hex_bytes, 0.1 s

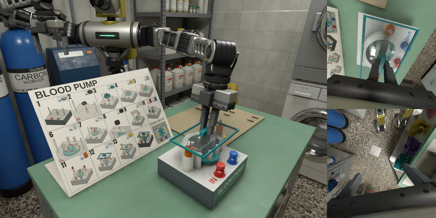R -462 126 879, 0 100 0, 99 0 -13, 110. L 125 281 504, -10 99 -10, 72 0 -69, 13. Base. Camera 440, 0 40 92, 100 -1 0

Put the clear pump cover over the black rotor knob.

800800800800800800000800800805800800800C9A800800800
